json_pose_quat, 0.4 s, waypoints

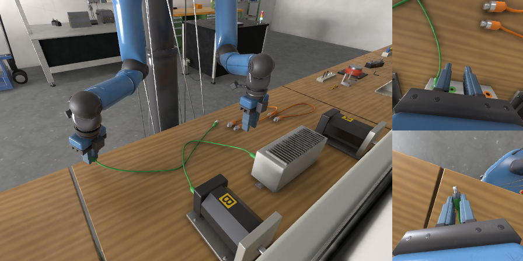R 251 -481 58, -26 -13 -96, -49 87 1, 16. L 474 36 110, 1 0 -100, 0 100 0, 29. Base. Camera 866 -513 546, -64 49 -59, 59 80 2
{"right": {"position": [0.251, -0.481, 0.058], "rotation": [0.142, 0.250, -0.957, 0.031], "gripper": 0.016}, "left": {"position": [0.474, 0.036, 0.110], "rotation": [0.003, 0.001, 1.000, 0.002], "gripper": 0.029}, "base": [0.000, 0.000, 0.000]}

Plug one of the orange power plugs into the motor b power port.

{"right": {"position": [0.253, -0.573, 0.046], "rotation": [0.128, 0.513, -0.845, 0.077], "gripper": 0.000}, "left": {"position": [0.473, 0.037, 0.110]}}
